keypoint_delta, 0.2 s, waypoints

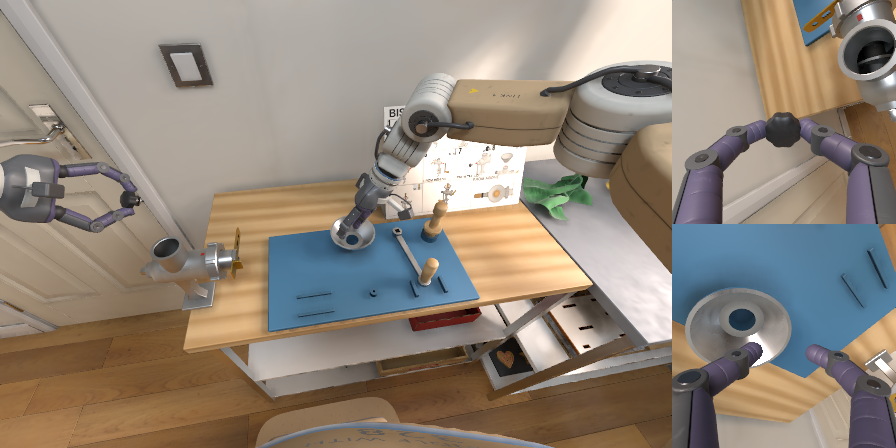R 34 467 394, -37 93 -3, -60 -26 -76, 38, tips 0 -27 146, 0 27 146. L -369 329 344, 41 72 56, -8 64 -76, 23, tips 0 19 145, 0 -20 146. Base. Head -9 49. Camera 584, 0 75 66, 100 0 0

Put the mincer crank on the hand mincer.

R531508516543504506523515523t500500500i500500500 L500500500501490512499510489t500476489i500535482 B500500500 E501500
